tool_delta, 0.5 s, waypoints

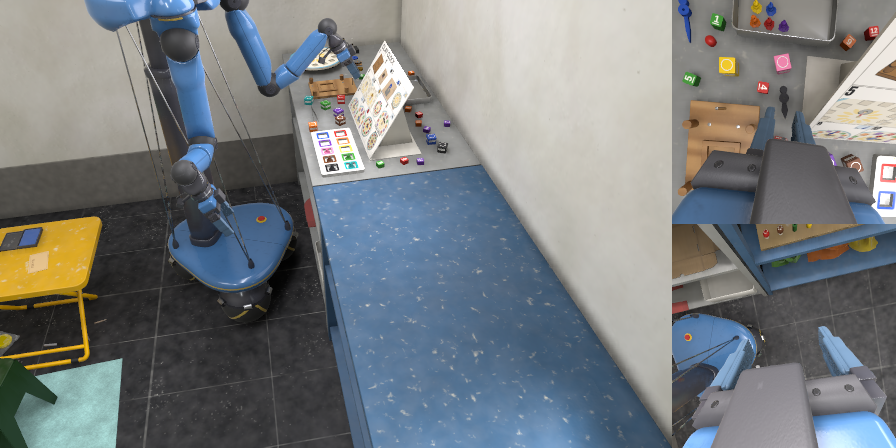R -388 1111 1385, 43 90 6, 14 0 -99, 94. L 42 984 2170, 48 88 6, 9 2 -100, 27. Base. Camera 1884, -3 63 77, 100 4 0

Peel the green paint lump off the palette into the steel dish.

R500500500 L445603466493502501500 B500500500
